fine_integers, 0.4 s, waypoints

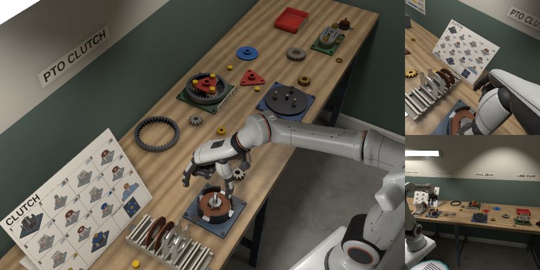R 476 259 152, -10 17 -98, 85 53 1, 80, tips 22 -3 176, 22 135 178, 9 61 105, -14 57 94, -31 56 85. Base. Camera -159 778 1275, 53 -42 -73, -62 -78 0
47602,25921,15152,-14346,-26030,-1519,7960,2161,-254,17648,2163,13528,17828,874,6142,10547,-1407,5721,9361,-3058,5560,8479,0,0,0

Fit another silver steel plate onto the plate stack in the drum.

46079,28599,16081,-19783,-22183,-2840,7958,2176,-257,17645,2117,13535,17827,914,6091,10607,-1413,5714,9367,-3027,5564,8483,-3,-13,0
